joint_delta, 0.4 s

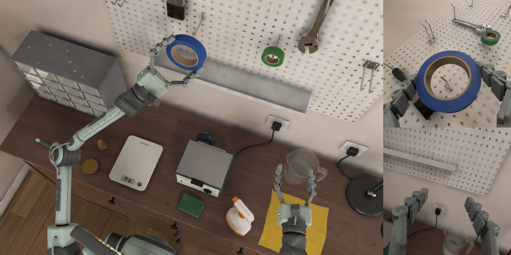R joints 29 135 -13 108 -13 15 -32, 550 -409 439, 97 21 -9, 21 -98 -1, 78. L joints 111 23 -62 72 -144 14 1, 694 -9 656, 63 -56 54, -7 -73 -68, 107. Torso joints 281. Camera 142 -235 1442, 39 15 -91, 36 -93 0

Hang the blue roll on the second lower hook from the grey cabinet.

R500499500500500501499500 L512492484475512476489487
